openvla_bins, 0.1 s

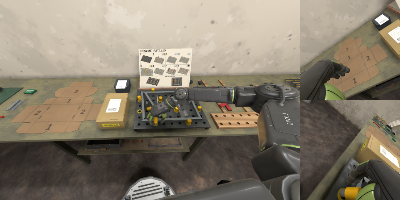R 36 129 589, -8 74 66, -99 2 -15, 39, tips 16 17 125, 24 70 125, 6 71 126, -10 40 66, -21 40 59. L -473 66 236, 0 71 71, 18 70 -70, 96, tips 15 12 123, 21 -106 124, 4 -106 125, -13 -107 122, -28 -104 102. Base. Head -10 45. Camera 1392, 0 -71 -71

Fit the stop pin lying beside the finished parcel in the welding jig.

128 126 128 115 129 126 88 128 128 128 128 128 128 128 128 128 128 128 128 128 128 128 128 128 128 128 128 128 255 128 128 128 128 128 128 128 128 128 128 128 128 128 128 128 128 128 128 128 128
